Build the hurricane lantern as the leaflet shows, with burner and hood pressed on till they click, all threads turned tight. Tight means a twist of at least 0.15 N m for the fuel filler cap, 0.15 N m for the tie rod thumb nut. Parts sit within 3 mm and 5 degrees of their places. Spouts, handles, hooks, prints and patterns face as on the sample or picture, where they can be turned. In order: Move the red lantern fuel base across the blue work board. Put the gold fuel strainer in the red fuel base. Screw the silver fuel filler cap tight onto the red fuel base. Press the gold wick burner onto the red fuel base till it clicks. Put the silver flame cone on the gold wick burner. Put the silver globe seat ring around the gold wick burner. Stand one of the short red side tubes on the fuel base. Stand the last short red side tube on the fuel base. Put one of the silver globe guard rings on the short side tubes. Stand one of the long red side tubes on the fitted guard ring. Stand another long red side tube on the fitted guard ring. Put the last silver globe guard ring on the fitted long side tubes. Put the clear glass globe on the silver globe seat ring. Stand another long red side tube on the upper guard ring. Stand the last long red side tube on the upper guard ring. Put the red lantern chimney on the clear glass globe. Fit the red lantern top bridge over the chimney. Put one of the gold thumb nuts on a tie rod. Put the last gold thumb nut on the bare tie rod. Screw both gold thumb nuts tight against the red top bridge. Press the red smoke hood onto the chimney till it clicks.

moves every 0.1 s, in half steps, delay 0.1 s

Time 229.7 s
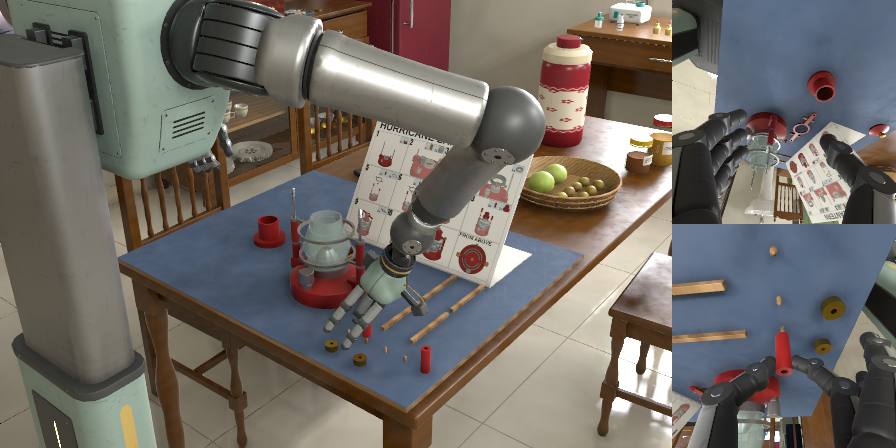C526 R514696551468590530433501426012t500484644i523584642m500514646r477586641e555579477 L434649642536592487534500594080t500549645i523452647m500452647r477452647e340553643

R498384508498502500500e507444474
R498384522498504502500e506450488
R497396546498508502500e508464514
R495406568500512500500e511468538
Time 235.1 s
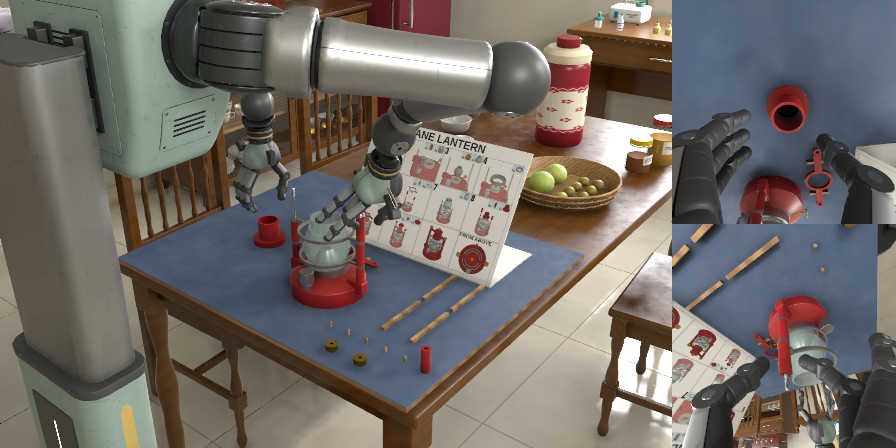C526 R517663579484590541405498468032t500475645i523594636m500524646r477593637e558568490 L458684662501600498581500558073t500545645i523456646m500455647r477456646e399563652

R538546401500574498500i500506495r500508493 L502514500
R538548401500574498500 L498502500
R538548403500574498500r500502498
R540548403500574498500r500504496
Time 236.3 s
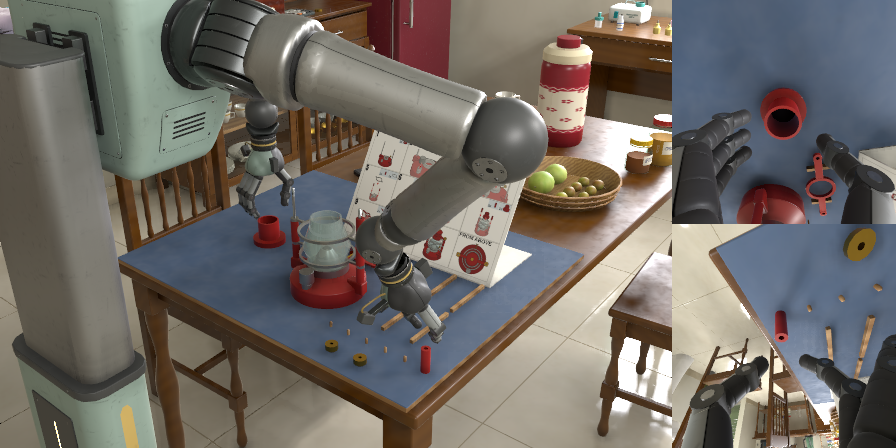C526 R539691528537590525445499584033t500474645i523601630m500524646r477598633e549576457 L458687662501600500582500557072t500546645i523456646m500455647r477456646e403566651

Ri500502498r500504496
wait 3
Rr500504496
L496500500
hold
Rr500507494
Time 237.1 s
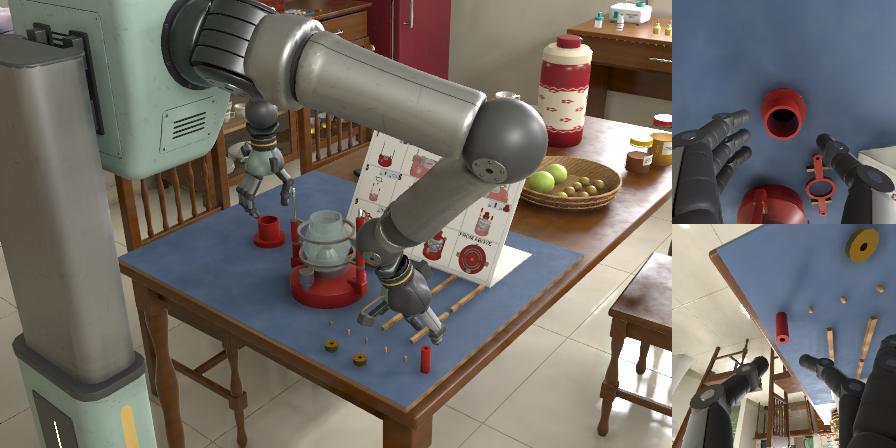C526 R539691528537590525445499583033t500474645i523601631m500524646r477598633e549577457 L458687662501600500582499557072t500546645i523456646m500455647r477456646e403566651

L498498500
Rr500504496
R498508498r500501499
R498524498
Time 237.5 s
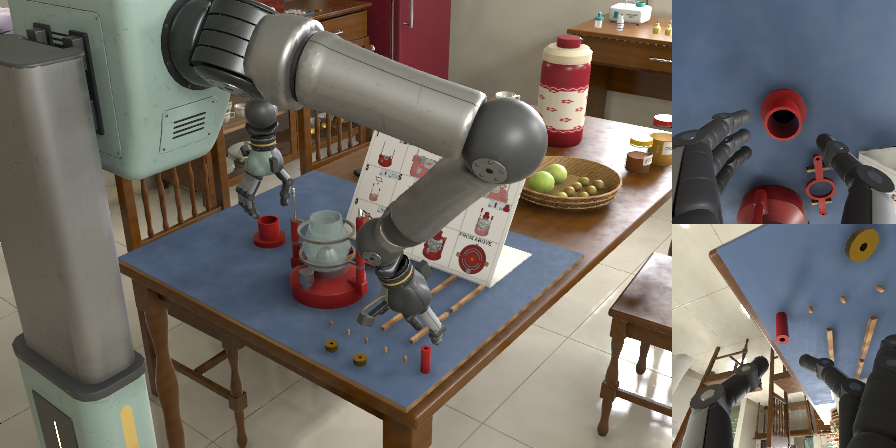C526 R539691528537590525445499583033t500474645i523601631m500524646r477602630e549577457 L458688663501600500582500557072t500546645i523456646m500455647r477456646e402566651

R498534498r500503497
R496536500500500498500r500503498
R496534500
R498526500r500501499
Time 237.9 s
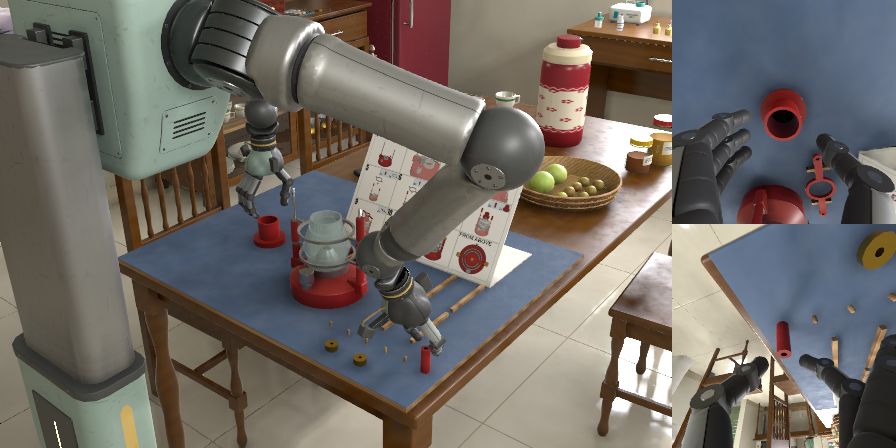C526 R539699528537589525445500583033t500474645i523601631m500524646r477602630e550582461 L458688663501600500582500557072t500546645i523456646m500455647r477456646e402566651

R498516498
R498506498
hold
hold
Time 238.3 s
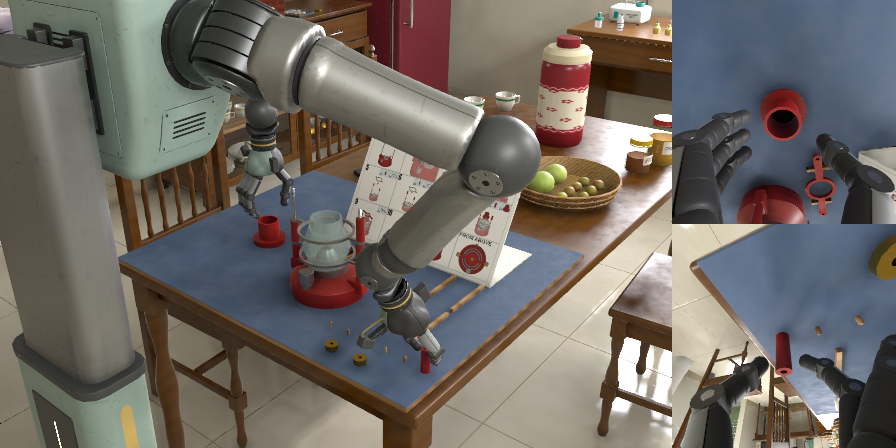C526 R539702528537589525445500583033t500474645i523601631m500524646r477603629e549583462 L458688663501600500582500557072t500546645i523456646m500455647r477456646e402566651

R498498500t500501500i500502498
Rt500505500m500496500
Rt500508500m500493500
Rt500510500m500490500
Rt500502500i500502498m500497500r500499501
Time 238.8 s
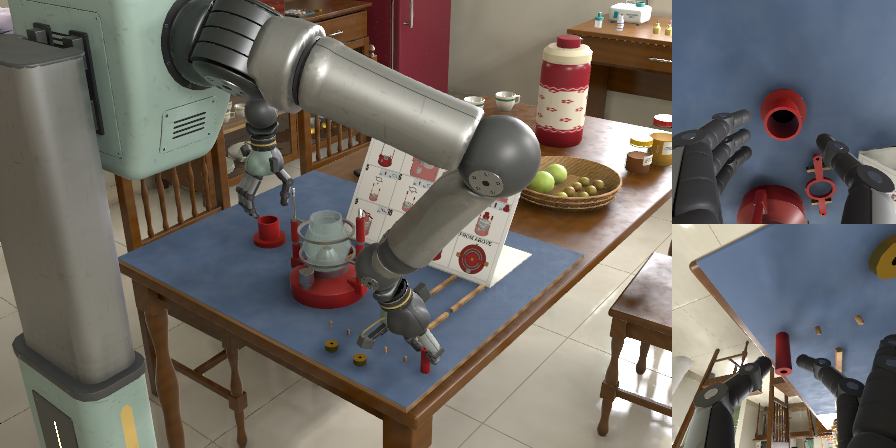C526 R539702528537589525445500583024t500479645i523600631m500520646r477603629e549583462 L458688663501600500582500557072t500546645i523456646m500455647r477456646e402566651

Rt500506498i500499500m500491497r500497503
Rt500502500i500502498m500499500r500500499
Rr500501499
Rt500503499i500504497m500495499r500500499
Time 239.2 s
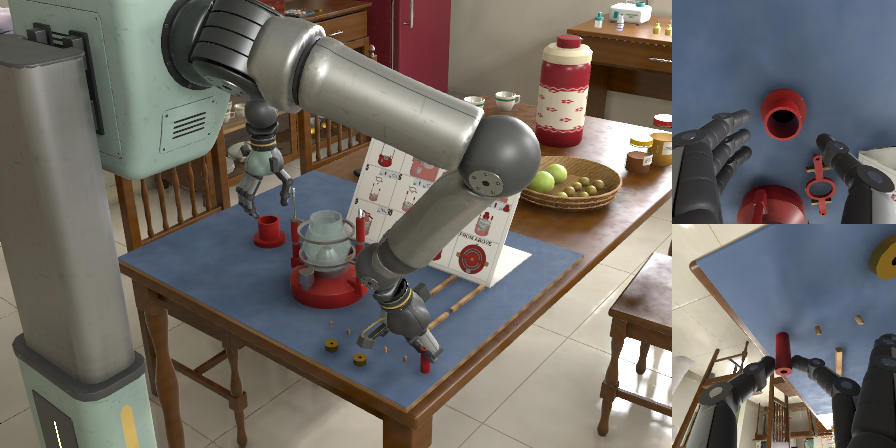C526 R539702528537589525445500583015t500483644i523598633m500515646r477601631e549583462 L458688663501600500582500557072t500546645i523456646m500455647r477456646e402566651

Rt500508496i500499500m500486494r500498502
Rt500512495i500496503m500481491r500495504
Ri500494505m500483492r500494505
Ri500494505m500483493r500494505
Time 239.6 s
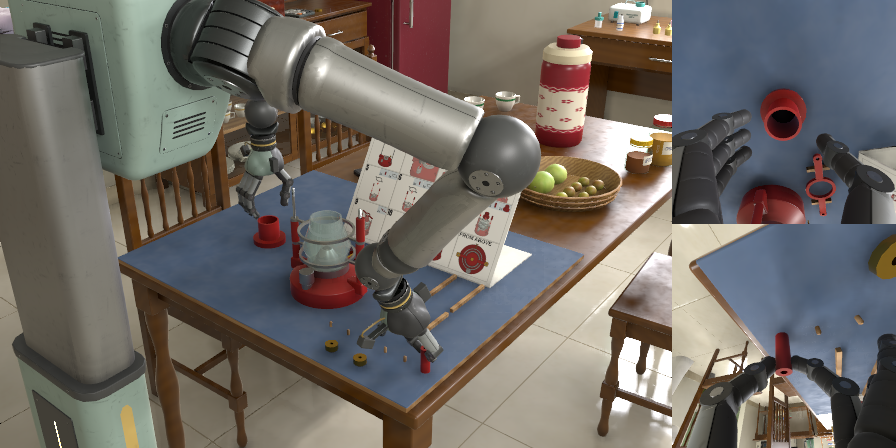C526 R539702528537589525445500583011t500484644i523596635m500513645r477595635e549583462 L458688663501600500582500557072t500546645i523456646m500455647r477456646e402566651

Ri500493505r500494504
hold
R498496500i500496503 L498500498
R496478500i500495503 L498514498
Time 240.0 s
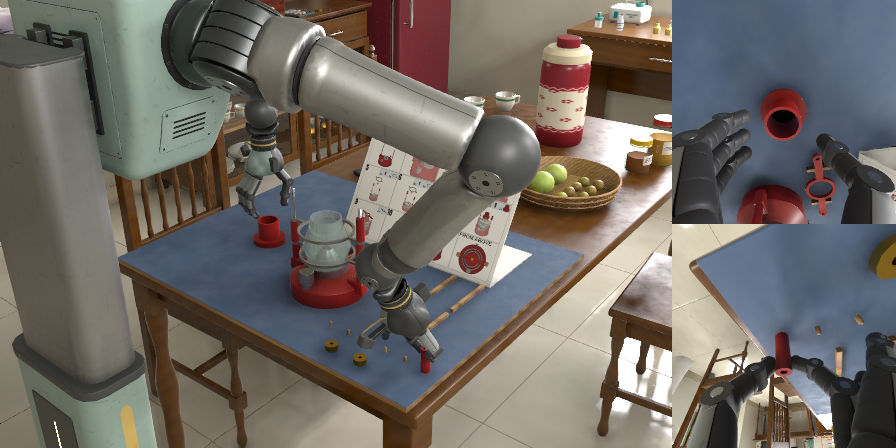C526 R539702528537589525445500583011t500484644i523590640m500513645r477586642e549583462 L458688663501600500582500557072t500546645i523456646m500455647r477456646e402566651

R490460506 L498530500
R472456519500498500500i500499501e506490510 L496538500
R453458535500496500500i500499501r500504497 L496538500502500500500e502540490
R437456549500494500500 L498530500
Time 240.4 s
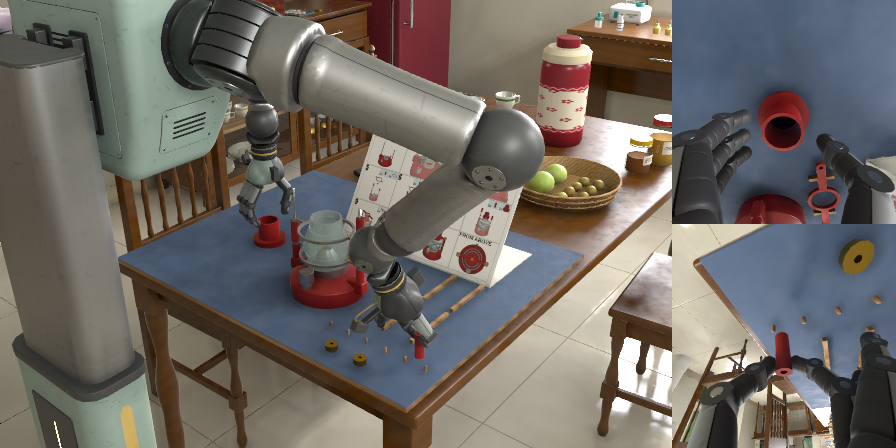C526 R535694531537589525444500583011t500484644i523587641m500513645r477585643e550581461 L458694663501600500583500557072t500546645i523456646m500455647r477456646e404570650

R427452557500494500500i500501499 L496522500
R437458547500496500500 L498512500
R449466535500496500500
R459474527e491550556 L498498498
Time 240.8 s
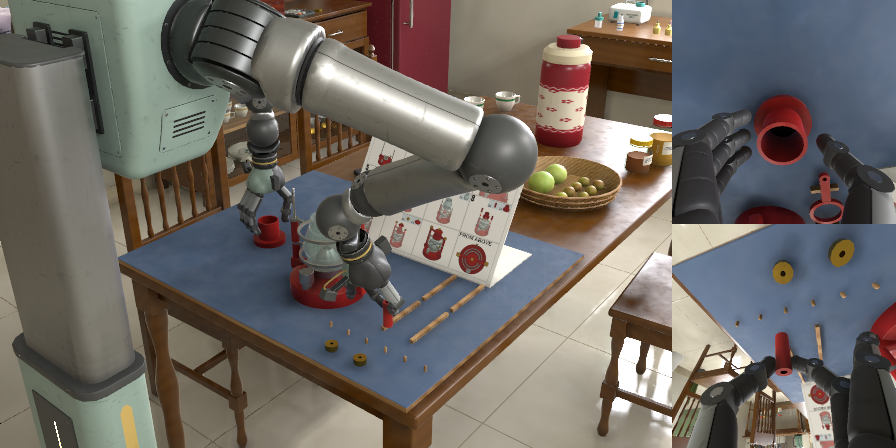C526 R521685543536589527441499581011t500484644i523584643m500513645r477584643e551586471 L458699663501600500582499557072t500546645i523456646m500455647r477456646e405576648

R463476525498498500500e485560568
R463478525498496500500e482554586
R470482521e498516612
R472486519500498500500e511466642
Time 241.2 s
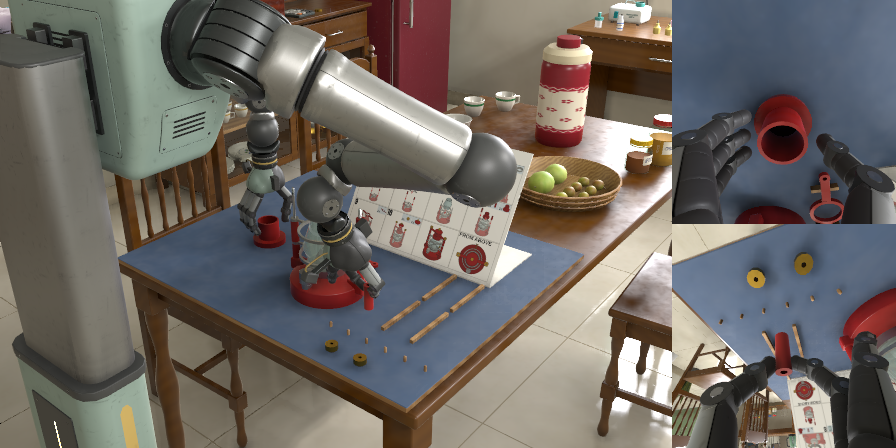C526 R513680549534590528439499579011t500484644i523583644m500513645r477584643e548597484 L458699663501600501582499557072t500546645i523456646m500455647r477456646e405576648

R480486514e513422656
R488486508496500498500e499420644
R488486508e486440612
R484486510496500498500e478452598
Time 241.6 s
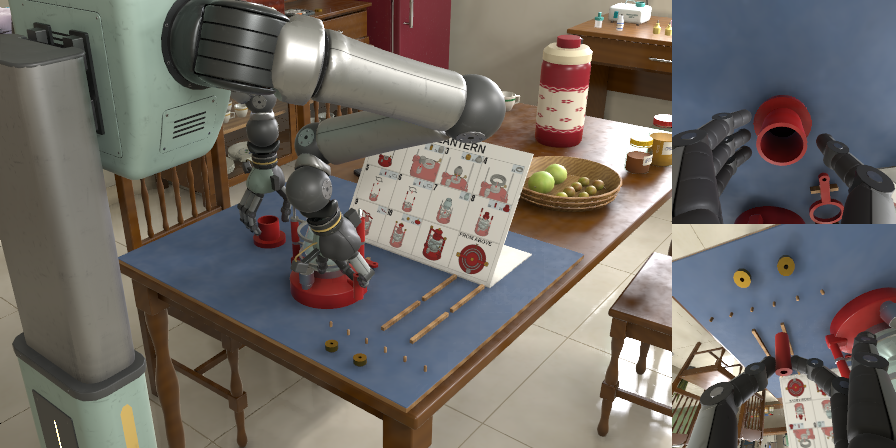C526 R508676553534590528438499578011t500484644i523583644m500513645r477584643e549583521 L458699663501600500582499557072t500546645i523456646m500455647r477456646e404576648

R480486510e476460584
R476482516498498500500e468456577
R457468539500496500500e444438607
R441452565500494500500e415408628
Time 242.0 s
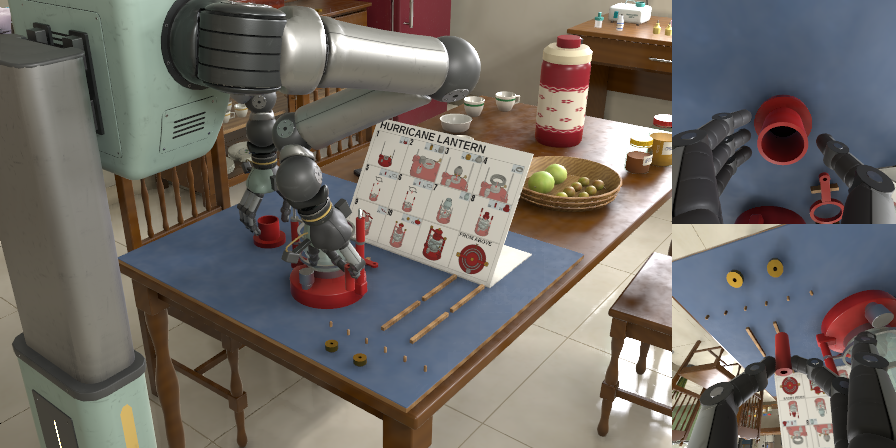C526 R502672559533590529436500577011t500484644i523583644m500513645r477584643e540572542 L458699663501600501582499557072t500546645i523456646m500455647r477456646e404576648

R436444583500494498500e404382618
R442444591498494498500e408372584
R450442599500492500500e429386549 Le502506500
R456442605504492502500e456420519
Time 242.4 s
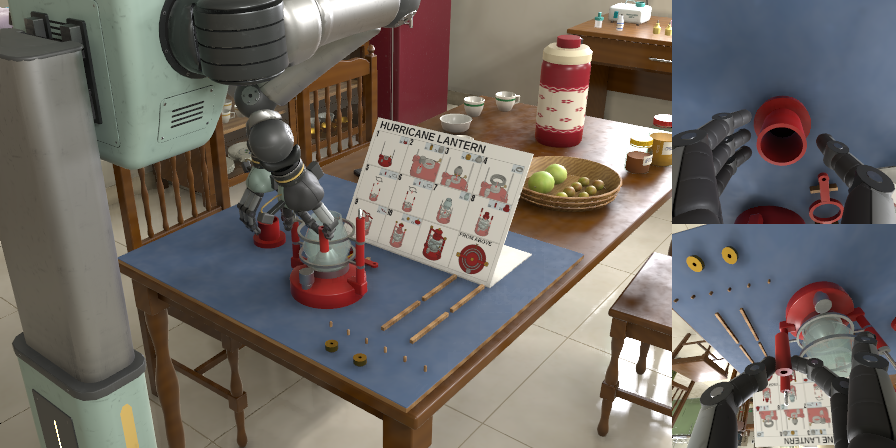C526 R489659580533589530432500573011t500484644i523583644m500513645r477584643e519546563 L458699663501600500582499557072t500546645i523456646m500455647r477456646e405575648

R460442603502494504500e478448502 L500498496500500500500e496506506
R462440605502492502500
R464446597502492500500
R466452589500494500500
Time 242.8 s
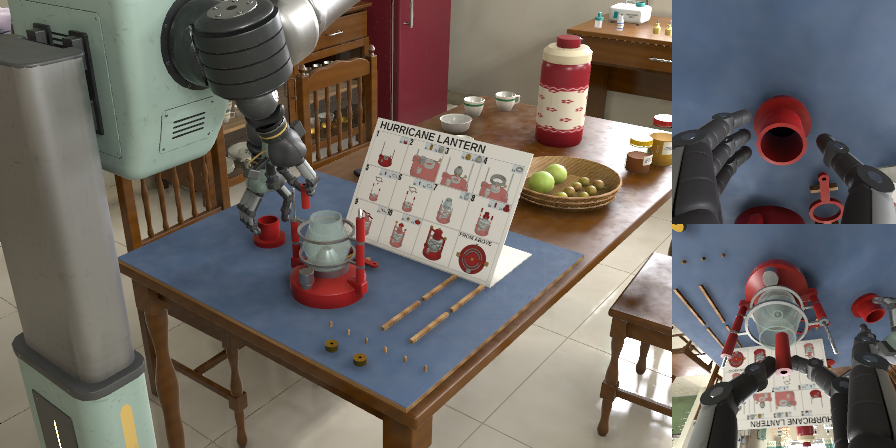C526 R482649600530589533428499570011t500484644i523583644m500513645r477584643e515538564 L458699663501600500582499557072t500546645i523456646m500455647r477456646e404576649

R470458575500494500500
R477470558
R487494534502496502500e488498506
R496512516
